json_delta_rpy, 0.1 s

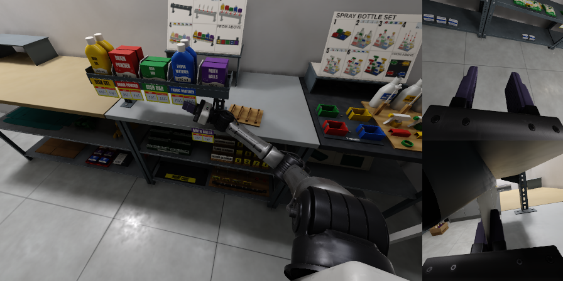R 505 -603 939, 93 15 34, 17 -99 -1, 0. L 130 758 803, 6 88 -46, 99 1 13, 44. Base. Head -69 46. Camera 189 -75 1350, 25 -65 -72, -93 -36 0

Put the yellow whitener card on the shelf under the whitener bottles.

{"right": {"grip": 0.30}}
